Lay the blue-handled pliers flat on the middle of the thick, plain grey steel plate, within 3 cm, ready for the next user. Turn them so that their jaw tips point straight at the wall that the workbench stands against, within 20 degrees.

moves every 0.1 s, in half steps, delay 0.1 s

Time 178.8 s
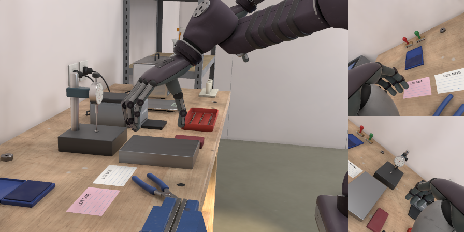C514 R536535562500600500402500517114t515476637i521609641m504609641r487610636l472611618e650496541 L493567479500600500595500532088t515510640i521407641m504407640r488406636l473403621e584498419

L496602519500464500500
L499580510500472500500
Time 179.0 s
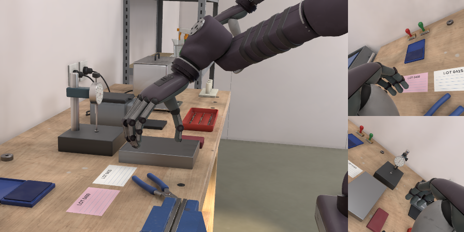C514 R536535563500600500402500517114t515476637i521609641m504609641r487610636l472611618e650496541 L492576481500600500590500543088t515510640i521407641m504407640r488406636l473403621e580499424

R503498498 L500548504501482502500
hold
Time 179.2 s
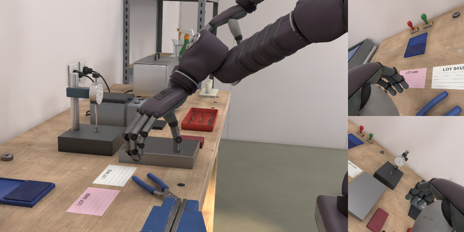C514 R536535563500600500402500517114t515476637i521609641m504609641r487610636l472611618e650496541 L492582481500600500587500549088t515510640i521407641m504407640r488406636l473403621e578500427

L502508499
hold
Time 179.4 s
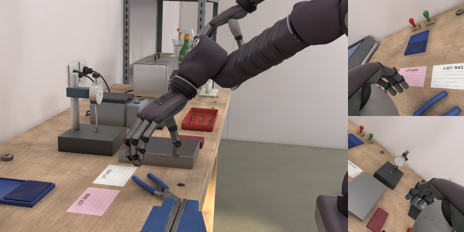C514 R536535562500600500402500517114t515476637i521609641m504609641r487610636l472611618e650496541 L492582481500600500587500550088t515510640i521407641m504407640r488406636l473403621e578500427

L502500499
hold
hold
